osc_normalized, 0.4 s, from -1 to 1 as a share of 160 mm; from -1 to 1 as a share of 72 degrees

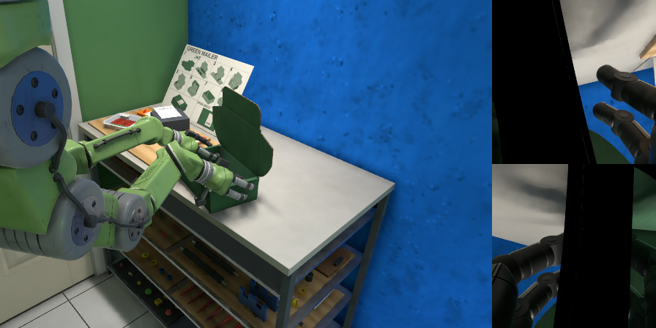R 685 -14 865, 78 -29 -56, 27 95 -12, 4, tips 18 -1 144, 18 18 143, -18 15 145, -18 -4 144. L 752 218 867, 83 -10 -54, 27 93 24, 36, tips 18 26 146, 18 -26 146, -18 -26 147, -18 26 146. Base. Camera -6 -597 1459, 66 57 -49, 68 -73 6

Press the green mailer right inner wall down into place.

[0.003, -0.007, -0.082, 0.000, 0.000, 0.000, 1.00, -0.001, 0.000, -0.007, 0.000, -0.009, -0.001, 0.000, 0.000, 0.000, 0.000, 0.006, -0.001, -0.004, -0.003, 0.004, 0.000, 0.000, 0.000, 0.43, 0.000, 0.000, 0.000, 0.000, 0.000, 0.000, 0.000, 0.000, 0.000, 0.000, 0.000, 0.000, 0.000, -0.001, -0.001]
